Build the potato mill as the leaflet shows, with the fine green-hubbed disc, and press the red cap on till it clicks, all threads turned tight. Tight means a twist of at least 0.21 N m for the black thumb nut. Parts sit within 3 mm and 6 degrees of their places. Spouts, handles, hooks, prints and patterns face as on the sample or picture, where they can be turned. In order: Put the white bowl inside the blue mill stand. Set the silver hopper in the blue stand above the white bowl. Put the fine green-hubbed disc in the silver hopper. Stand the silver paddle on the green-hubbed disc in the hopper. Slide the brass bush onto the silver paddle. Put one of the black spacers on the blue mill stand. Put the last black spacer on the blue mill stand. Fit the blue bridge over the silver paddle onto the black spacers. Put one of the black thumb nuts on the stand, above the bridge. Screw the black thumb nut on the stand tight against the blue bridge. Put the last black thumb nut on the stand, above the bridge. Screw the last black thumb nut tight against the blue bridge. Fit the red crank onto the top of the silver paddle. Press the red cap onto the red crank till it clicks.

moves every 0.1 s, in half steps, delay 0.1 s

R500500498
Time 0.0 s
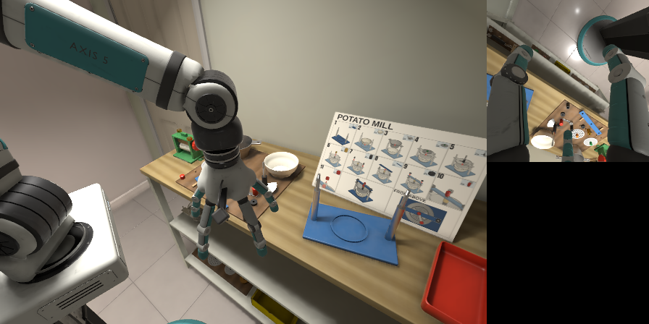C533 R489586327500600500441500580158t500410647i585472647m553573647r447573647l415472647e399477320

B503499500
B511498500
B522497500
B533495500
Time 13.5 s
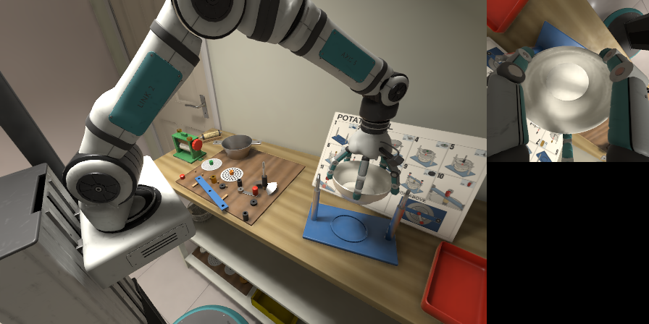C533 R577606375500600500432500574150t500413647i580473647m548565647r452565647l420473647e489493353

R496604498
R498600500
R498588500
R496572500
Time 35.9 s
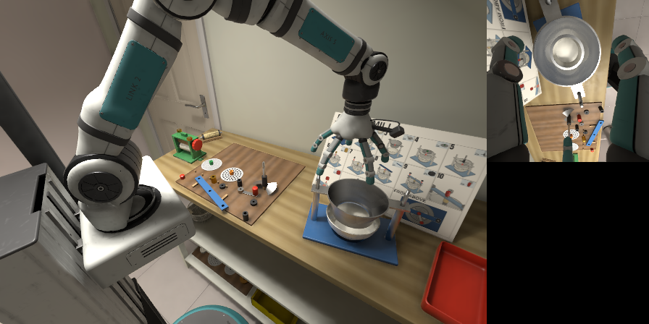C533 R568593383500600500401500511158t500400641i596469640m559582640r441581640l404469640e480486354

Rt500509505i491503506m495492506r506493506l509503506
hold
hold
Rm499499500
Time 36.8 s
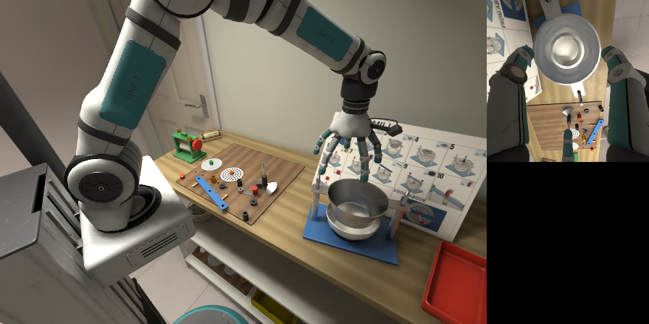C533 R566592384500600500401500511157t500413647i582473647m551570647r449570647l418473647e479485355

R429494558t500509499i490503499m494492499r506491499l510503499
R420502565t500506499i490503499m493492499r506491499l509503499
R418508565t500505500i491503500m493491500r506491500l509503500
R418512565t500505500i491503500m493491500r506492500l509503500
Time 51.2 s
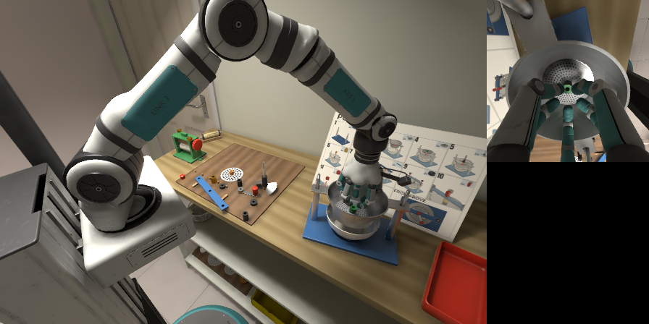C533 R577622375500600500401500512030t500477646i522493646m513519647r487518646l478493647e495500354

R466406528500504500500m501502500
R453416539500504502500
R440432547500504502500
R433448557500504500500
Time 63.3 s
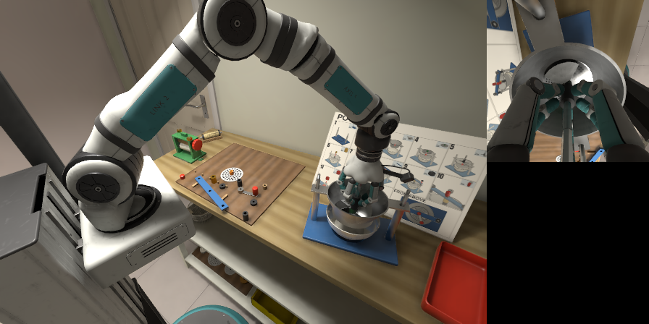C533 R577623375500600500400500504030t500477645i521493646m513519646r486518645l478492646e496501354

Rl499500501
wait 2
R498484500i501500500
R498466500
R496438498
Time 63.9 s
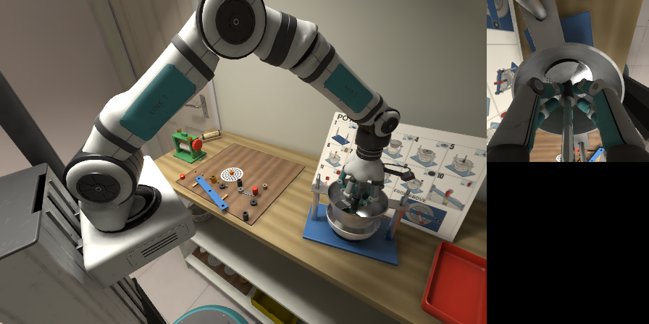C533 R577620375500600500400500504032t500476646i523493647m514519646r486519646l477492647e496500354

R496414498
R496398500500498500500
R492398503t500497501i502499500m501502501r499502501l498500500
R463420520500496500500t500495501i504498500m503504501r497504501l496499500
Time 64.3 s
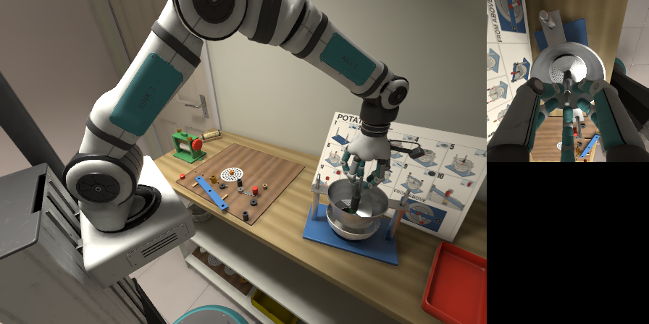C533 R577601375500600500400500503032t500476646i523493647m514519646r486519646l477492647e489493353

R433448541500494500500t500496500
R413472552500492500500i502499500
R409490554500492502500
R409502554500494502500
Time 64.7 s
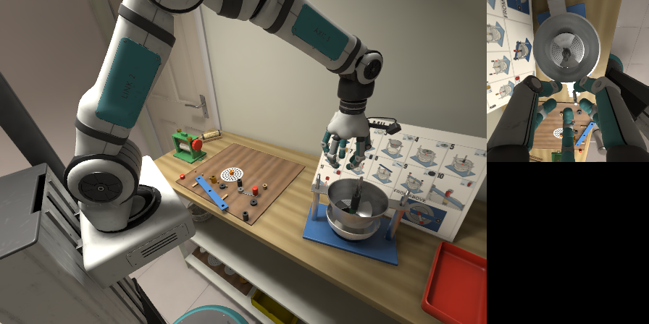C533 R562592384501600500400501498041t500472647i527491647m517523647r483523647l473491647e477484354

R409506552500494500500
R409510552500494500500
R409514552502494502500r500500499
R409516552502494502500
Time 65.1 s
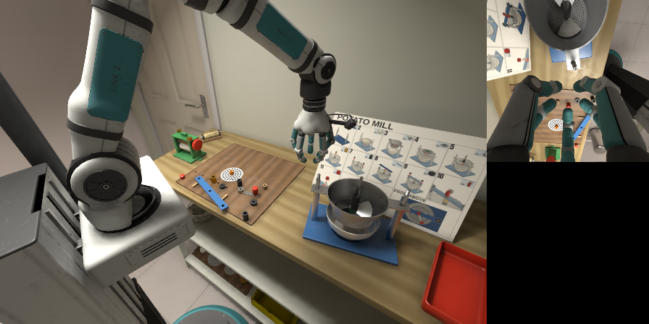C533 R542594396501600500400501494041t500472646i527491647m517523647r483523647l473491647e466478356

R409516552
R411518552500496500500
R412522550500494500500
R412522550502494502500
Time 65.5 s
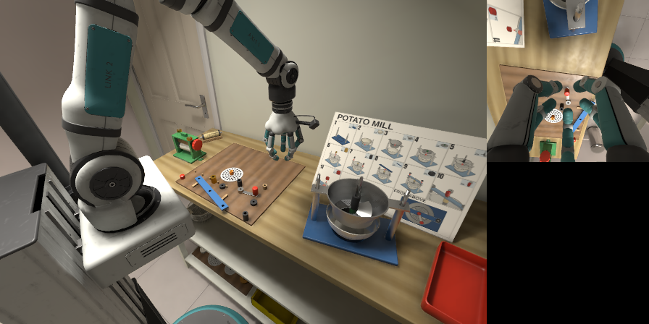C533 R522598408501600499401501490041t500472646i527491647m517523647r483523646l473491647e458475359

R412524550502494502500
R414526550502494500500
R414526550502494500500
R414526548500496502500
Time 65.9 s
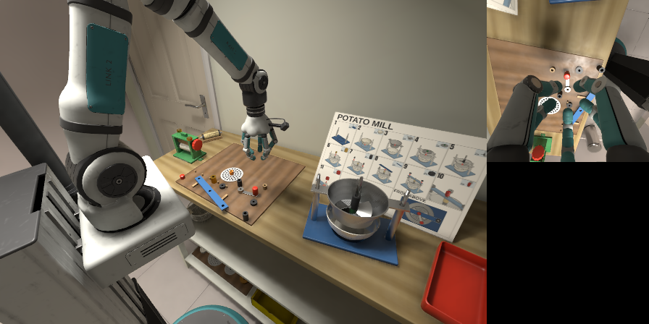C533 R503604420501600500401501485041t500472646i527491647m517523647r483523646l473491647e452474362

R414528548500496502500
R414532548502494500500
R414534548502494500500
R416534547502494502500
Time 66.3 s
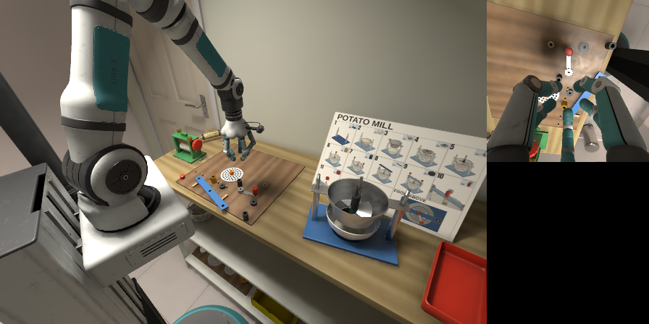C533 R484611432501600500402501481041t500472646i527491647m517523647r483523646l473491647e448475369

R418538547502494502500
R418540547
R420544547502496500500
R422550543502494500500
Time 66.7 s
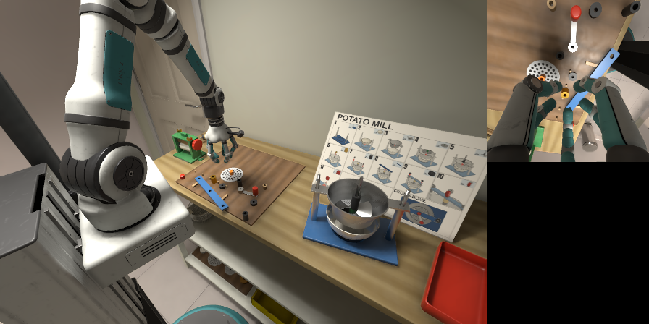C533 R466620443500600500402500478041t500472646i527491647m517523647r483523646l473491647e444479379

R429554540502492502500
R446554530500494502500
R464552518500496500500
R481540508
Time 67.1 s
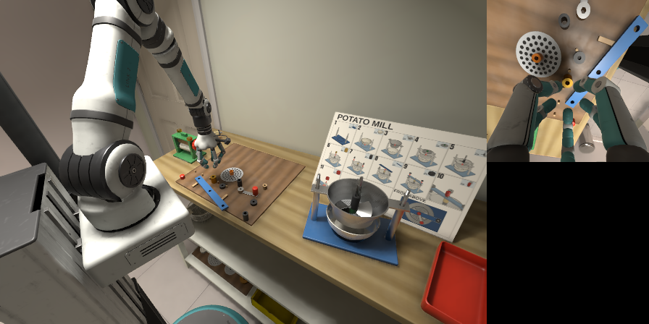C533 R452633451500600499404500473041t500472646i527491647m517523647r483523646l473491647e440486391

R494524499
R500510496
R500502496
hold
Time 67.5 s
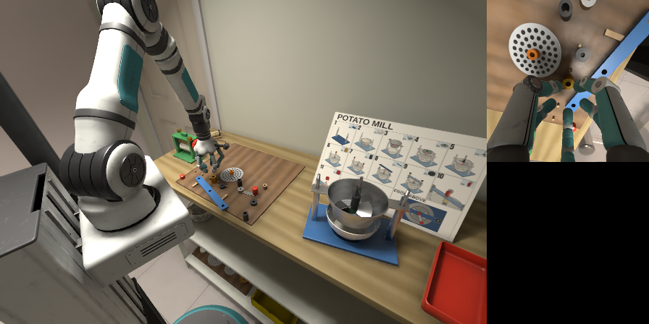C533 R450638452500600500404500473041t500472646i527491647m517523647r483523646l473491647e440490396

hold
hold
R500498496
hold
hold
R500498496
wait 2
R500510496
R501522494
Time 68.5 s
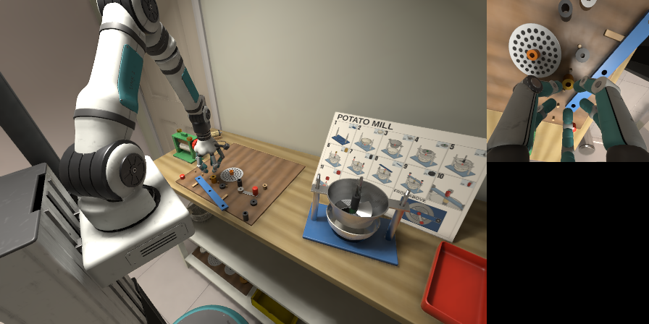C533 R451638452500600500404500473041t500472646i527491647m517523647r483523646l473491647e440490396

R500532496
R500536496502498500500
R500538496
R498536496
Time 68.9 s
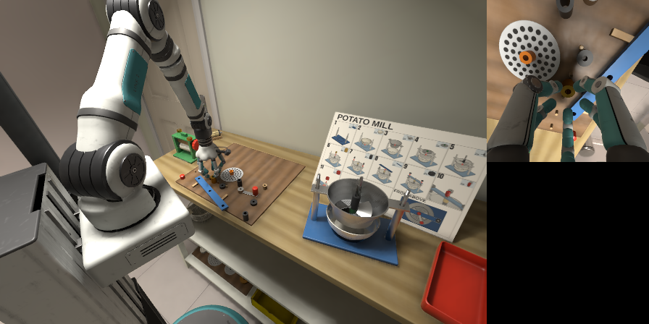C533 R451646452500600500404500472041t500472646i527491647m517523647r483523646l473491647e441494400

R498532498
R500524498
R500512496
hold
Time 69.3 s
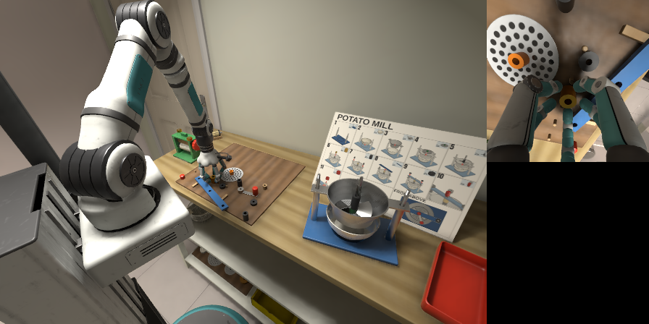C533 R451652452500600500404500472041t500472646i527491647m517523647r483523646l473491647e442499404

hold
Rt500501500i498501500m498498499r501499500l502501499
Rt500505500i495502500m496495499r503496500l506502499
Rt500508500i492503500r505494500l509503500
Rt500505500i495502500m497496500r506492500l504501500
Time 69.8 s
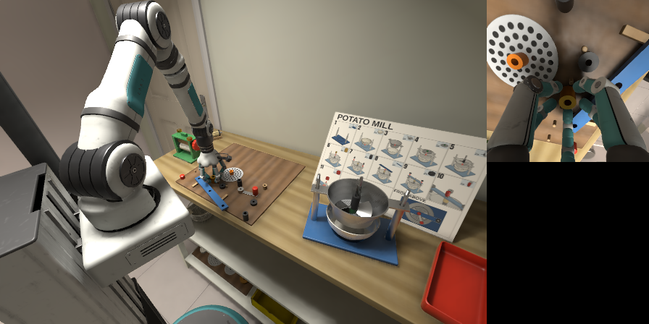C533 R451652452500600500404500472038t500473646i525492647m516522647r484522646l475492646e442499405

Rt500505500i495502500m498496500r503496500l504501500
Rt500504500i496501500m498496500r503496500l504501500
Rt500501500i499500500m500499500r501499500l501500500
Rt500503498i494502497m496495497r504494497l506502497
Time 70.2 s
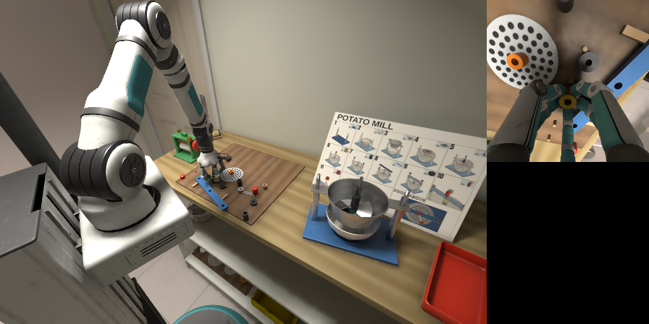C533 R451652452500600500404500472025t500480647i519494647m512517647r488516647l481494647e442499405

Rt500507495i488504493m493491493r507489493l511504493
Rt500511494i485505491m491488491r510486490l515505491
Rr509487491
Rm492489493
Ri485505491
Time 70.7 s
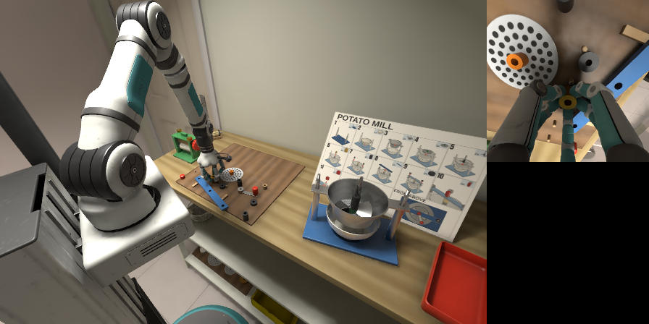C533 R451653452500600500404500472021t500481645i518495646m511515645r490514646l482494645e442499405

Rm492488493r509487491l514506492
hold
R500496498t500510495i484505491m491488492
R500486498
R502474496500502500500
R514456487500504500500
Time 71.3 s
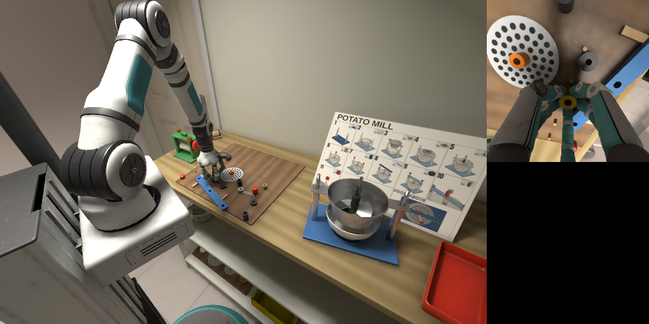C533 R451651452500600500404500472021t500481645i518495646m511515645r490514646l482494645e442499404

R531438477500504500500
R550430466500504500500
R563432459500506500500
R570438454500506500500
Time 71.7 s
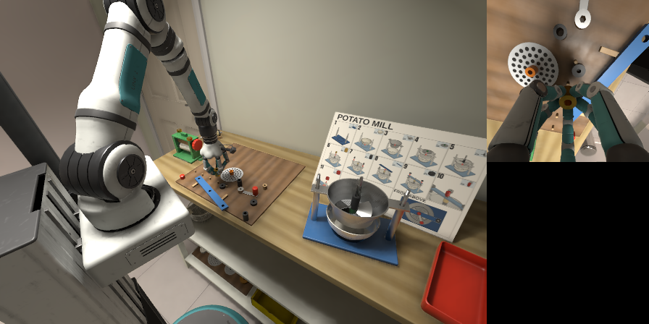C533 R459638447500600500403500475021t500481645i518495646m511515645r490514646l483494645e444490395

R574440452498506500500
R576444452
R576448450500504500500
R578450449500506500500
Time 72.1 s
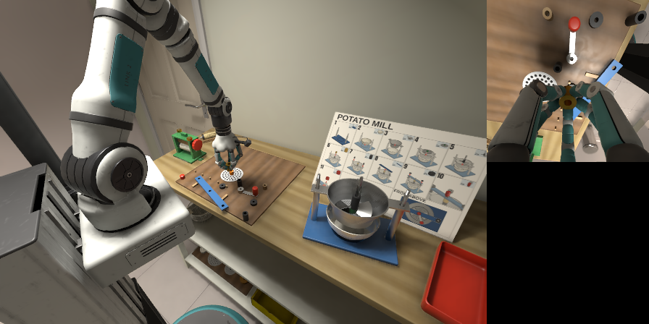C533 R476626437500600500402500479021t500481645i518495646m511515645r490514646l483494645e449482382

R578450449500506498500
R578452449498504498500
R581454447498504500500
R581456447500506500500
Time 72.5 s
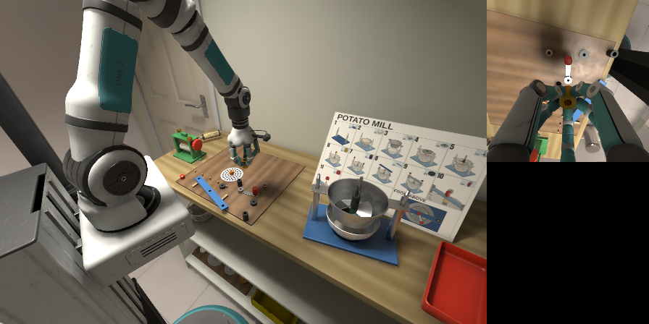C533 R493615426500600500401500483021t500481645i518495646m511515645r490514646l483494645e452477371

R581456447
R582456449498504498500i484504491m492487492r510486490l514507491
R583458447498506498500
R583460447500506500500
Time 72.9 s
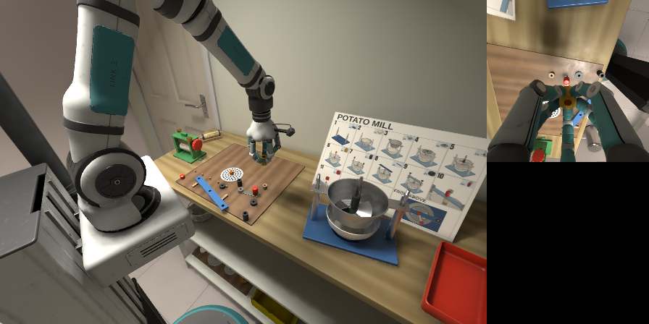C533 R512606415500600500401500487021t500481645i518494646m511515645r490514646l483494645e455475363

R583462447500504500500
R583464445498504500500
R583464445498506498500
R583466445500506498500
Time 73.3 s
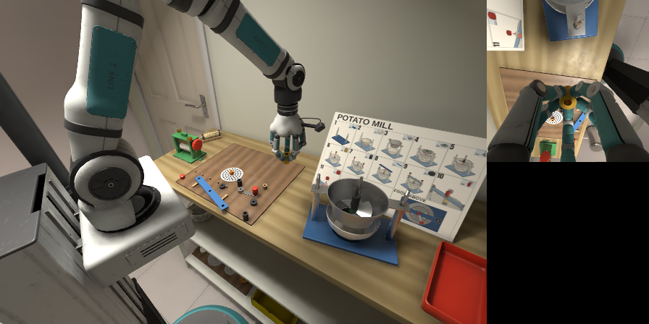C533 R530598403499600500400499491021t500481645i518494646m512515645r490515645l483494645e460476359

R583468445500504500500
R585470445500506500500
R587472446500506498500
R587474446500506498500
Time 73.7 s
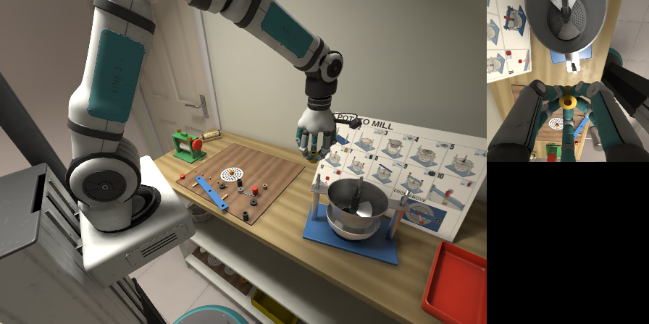C533 R549591392499600500400499495021t500481645i518494646m512515645r490515645l483494645e467478356

R585478445498506500500
R585486443498506500500
R583496447500506498500
R565512457500506498500t500511494m491488492l513506492
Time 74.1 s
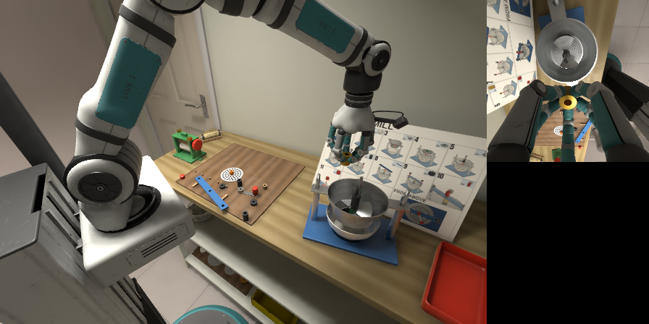C533 R569588380499600500400499500021t500481645i518494646m512515645r490515645l483494645e478484353

R546526469500506498500
R522528482
R505522495
R496510500
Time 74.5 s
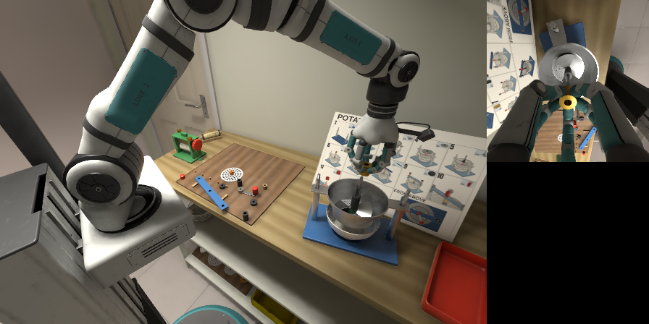C533 R578593374500600500400500503021t500481645i518494646m512515645r490515645l483494645e486490352

hold
hold
hold
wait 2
R496498500
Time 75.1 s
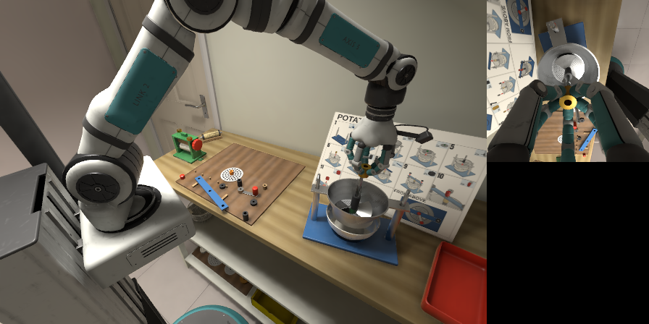C533 R578594375500600500400500503021t500481645i518494646m512515645r490515645l483494645e487490352

Ri484506490r508485490
hold
hold
R496506500
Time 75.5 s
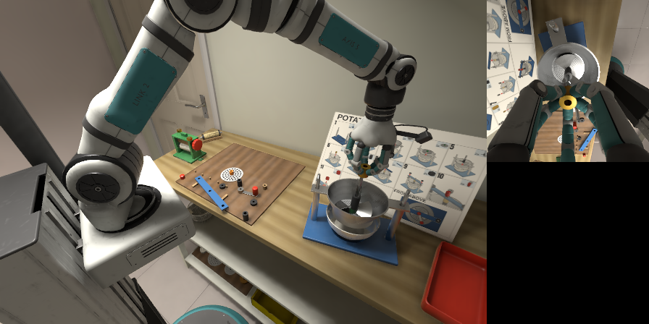C533 R577594375500600500400500503021t500481645i518495646m511515645r490514645l483494645e487490352

R496514500
R496522500
R498524500
R498528500
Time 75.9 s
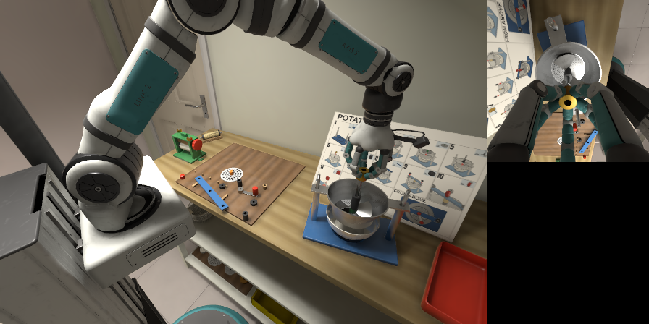C533 R577598375500600500400500503021t500481645i517495646m511515645r489514645l482494645e487491352

R498528498
R498522498
R496516498
R496510498
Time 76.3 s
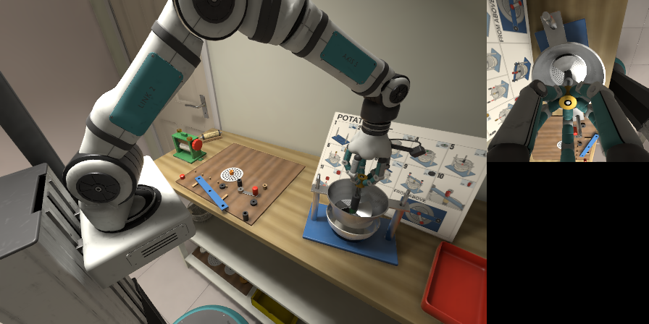C533 R577604375500600500400500503021t500481645i517495646m511515645r489514645l482494645e489493353

Ri484504491r510486490
hold
hold
R498510500
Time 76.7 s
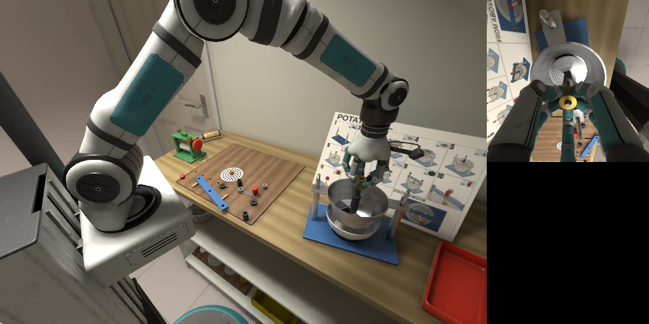C533 R577605375500600500400500503021t500481645i517494646m511515645r490515645l483494645e490494353

R498524500
R496534498
R496536498
R496528498
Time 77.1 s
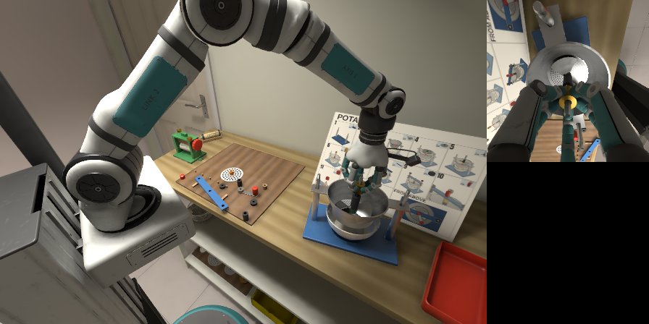C533 R577611375500600500400500503021t500481645i517494646m511515645r490515645l483494645e491495353

R498514498t500508496i488504494m494491495r507489493l510505495
R498504498t500503499i496501498m498497499r502496498l503502499
Rt500499500i501500500m500501500r500501500l499500500
hold
Rt500499499m500500499r500500499
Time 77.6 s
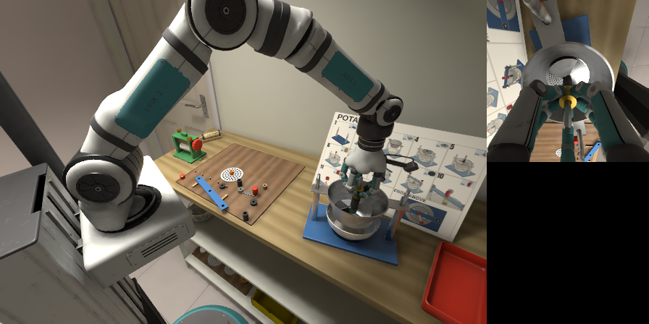C533 R577614375500600500400500503024t500480646i519494646m512517646r489516646l481494646e493497353

Ri500500499m501500500r499500500l499500500
Rt500497500i503499500m502502500r498502500l497499500
Rt500495500i504498500m503504500r497504500l496499500
Rt500496500m502503500r498503500
Rt500498500i503499500r498503500l497499500
Rt500499501i503499501m501501501r498502501
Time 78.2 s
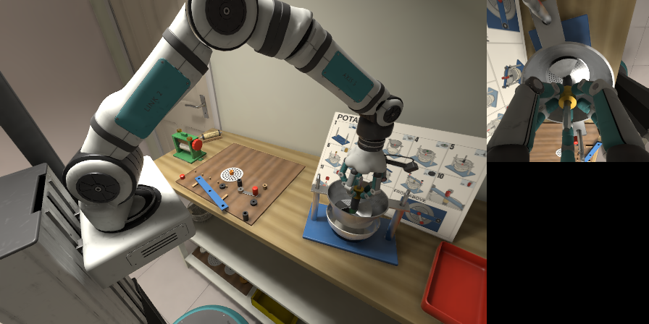C533 R577615375500600500400500503032t500475645i522493646m515520646r486519646l478493646e493497354

Rt500499501m501501501r498502501l498499501
Rt500499501m501502501
hold
Rl499500500
R498496500
R498484500
R498466498
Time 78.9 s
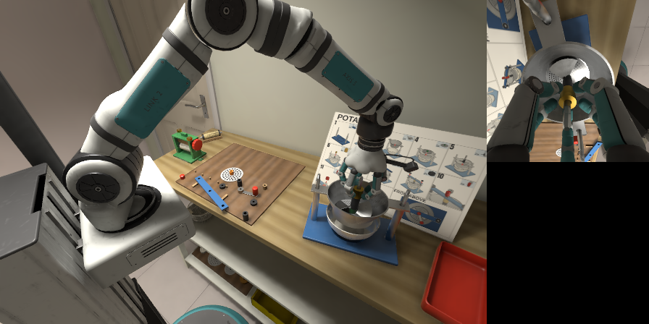C533 R577614375500600500400500503037t500474647i525492647m516522647r484521647l475492646e493497354

R498440498
R494418499500502500500t500501500i499500500m499499500l501500500
R471416505500508500500
R446428510500516502500
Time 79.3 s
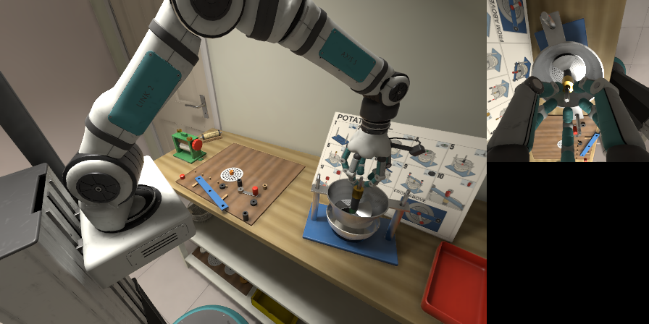C533 R576600375500600500400500505037t500474647i525492647m516521647r484521647l475492646e488492352

R420458515500518502500
R403486519500518500500
R397504518500518500500
R395512518500518502500
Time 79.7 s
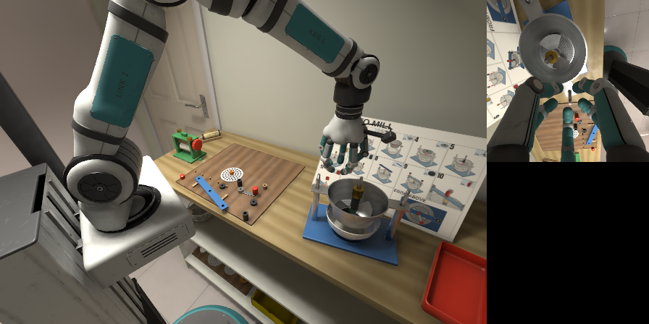C533 R558593379501600500402501518036t500475646i524492647m515521647r484521647l475492646e475481352

R397518518500518502500
R399524518500516500500
R401528517500516500500
R401530517500516502500
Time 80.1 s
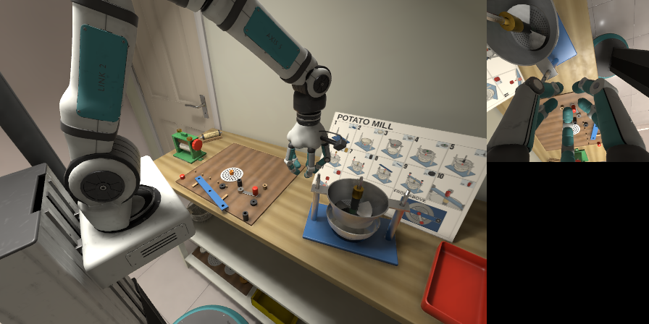C533 R536598383501600500405501531036t500475646i524492647m515521647r484521647l475492646e461475351

R401534517502516502500
R403538517502516500500
R406542515500514500500
R410546514500514502500
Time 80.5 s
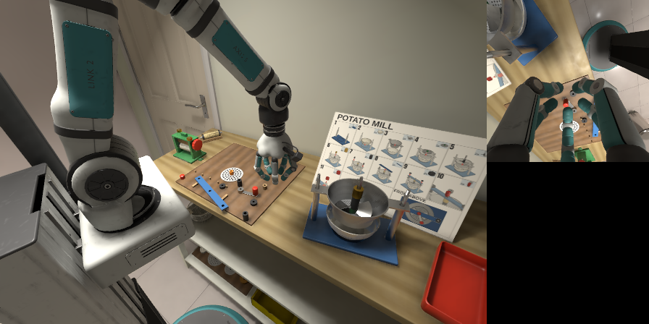C533 R514606387501600500409501542036t500475646i524492647m515521647r484521647l475492646e452471351

R414554514502516502500
R418560515502516500500
R426570512500514500500
R441576509500514502500
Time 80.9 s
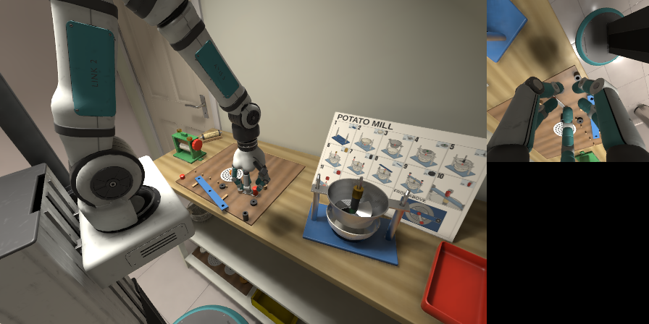C533 R495619391501600500415501553036t500475646i524492647m515521647r484521647l475492646e450471354

R463574504502510502500
R484566500502506500500
R494546497
R498526498500502500500
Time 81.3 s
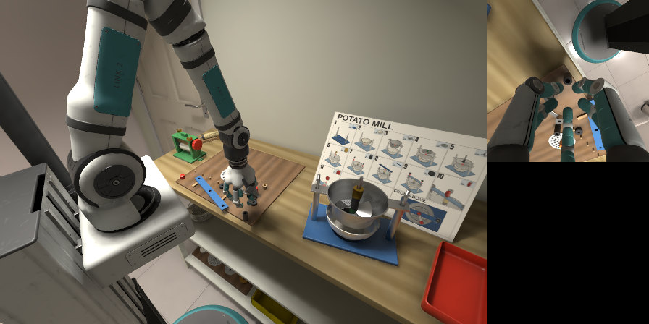C533 R488635392500600500419500558036t500475646i524492647m515521647r484521647l475492646e459477365

R500510496
hold
hold
hold
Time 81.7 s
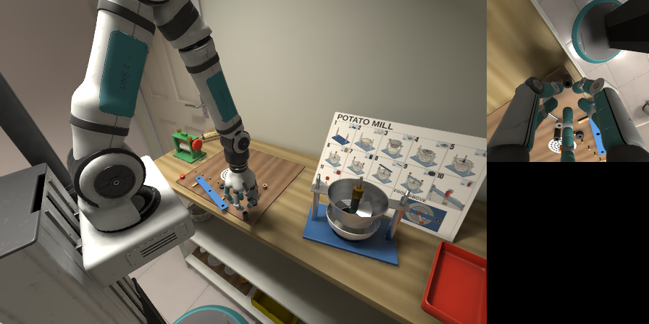C533 R488637392500600500419500559036t500475646i524492647m515521647r484521647l475492646e462479368

hold
hold
R500500496
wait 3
R500508496
R501518494
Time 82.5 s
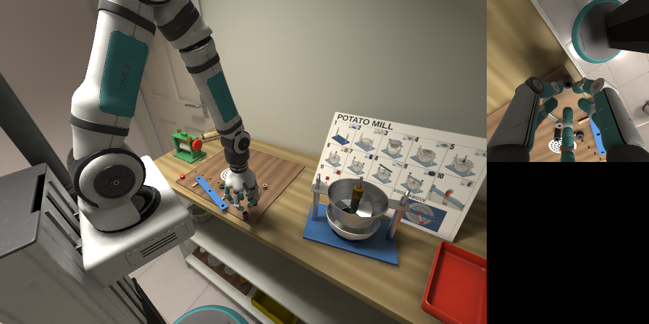C533 R489637392500600500419500559036t500475646i524492647m515521647r484521647l475492646e462479368

R501524494
R500528496
R500532498
R498532498
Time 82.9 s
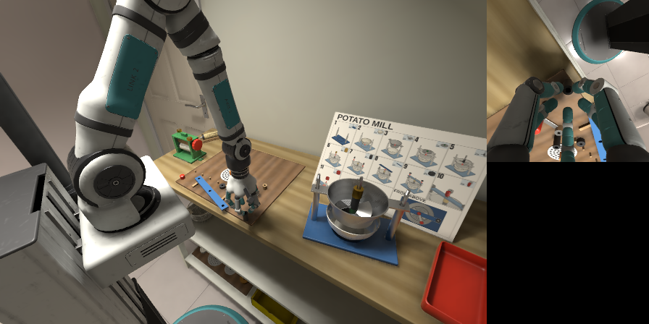C533 R489644392500600499419500559036t500475646i524492647m515521647r484521647l475492646e466483371

R498532498
R498530496
R500524496
R500518496
